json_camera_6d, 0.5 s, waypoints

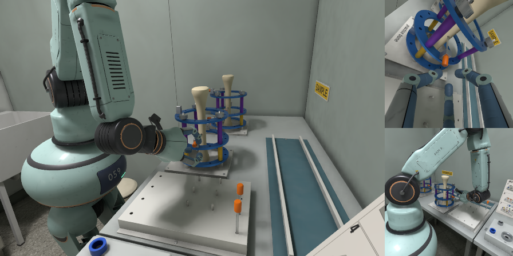R 7 61 612, 60 18 78, 80 -19 -57, 29, tips 0 -23 147, 19 11 147, -19 11 147. Base. Camera 349, -6 -94 -33
{"arm": {"position": [0.007, 0.061, 0.612], "rotation": [-0.052, -0.965, 0.256, 0.801, -0.194, -0.567], "gripper": 0.029, "thumb": [0.000, -0.023, 0.147], "index": [0.019, 0.011, 0.147], "middle": [-0.019, 0.011, 0.147]}, "base": [0.000, 0.000, 0.000]}

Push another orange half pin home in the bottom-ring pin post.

{"arm": {"position": [0.057, 0.056, 0.607], "rotation": [0.010, -0.906, 0.424, 0.842, -0.221, -0.493], "gripper": 0.030, "thumb": [0.000, -0.023, 0.147], "index": [0.019, 0.011, 0.147], "middle": [-0.019, 0.011, 0.147]}, "base": [0.000, 0.000, 0.000]}
